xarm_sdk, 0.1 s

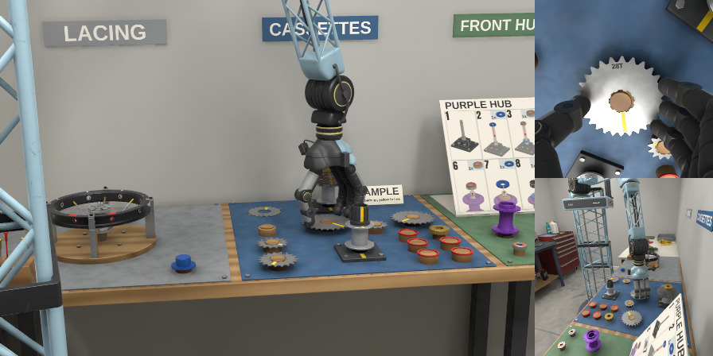R 580 448 38, 0 0 -100, 97 23 0, 87, tips 0 -54 176, 30 50 178, 0 56 178, -30 48 178. Base. Camera -48 -920 489, 32 92 -24, 94 -33 -2
arm.set_servo_cartesian([580.0, 448.2, 38.4, -179.9, 0.0, 103.0])
arm.set_gripper_position(487)
arm.move_thumb(0.0, -54.4, 175.8)
arm.move_index(30.3, 49.8, 177.9)
arm.move_middle(0.0, 56.1, 177.8)
arm.move_ring(-30.3, 47.8, 177.8)
base.move(0.0, 0.0, 0.0)

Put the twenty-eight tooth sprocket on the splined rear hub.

arm.set_servo_cartesian([579.9, 447.9, 36.7, -179.8, -0.1, 103.0])
arm.set_gripper_position(391)
arm.move_thumb(0.0, -46.5, 175.8)
arm.move_index(30.3, 45.9, 177.9)
arm.move_middle(0.0, 52.0, 177.8)
arm.move_ring(-30.3, 45.1, 178.0)
base.move(0.1, 0.0, 0.0)
